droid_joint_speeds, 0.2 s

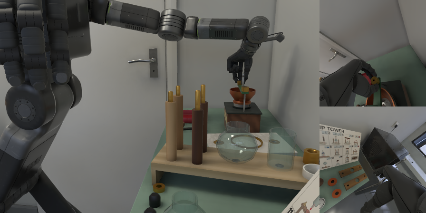R joints 116 102 -96 132 -120 105 -100, 288 -500 348, 0 0 -100, 50 -86 0, 96, tips 15 -12 123, 21 106 124, 4 106 125, -13 107 122, -28 104 102. L joints 75 15 -67 31 34 -111 120, 588 341 185, -4 3 -100, 37 -93 -5, 19, tips 15 -30 124, 24 -63 125, 6 -64 125, -10 -40 65, -22 -39 59. Torso joints 372. Base. Camera 440 -759 377, -15 95 -26, 99 15 -3

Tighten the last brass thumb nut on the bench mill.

[0.00, 0.00, 0.00, 0.00, 0.00, 0.00, 0.00, 0.00, 0.000, 0.000, 0.000, 0.000, 0.000, 0.000, 0.000, 0.000, 0.000, 0.000, 0.000, 0.000, 0.000, 0.000, 0.000, -0.12, 0.29, -0.04, 0.68, -0.01, -0.02, -0.18, 0.99, 0.007, -0.059, -0.021, -0.006, 0.030, -0.006, -0.002, 0.025, -0.011, 0.000, 0.000, -0.005, 0.002, 0.000, -0.010, 0.000, 0.000, 0.000, 0.00]
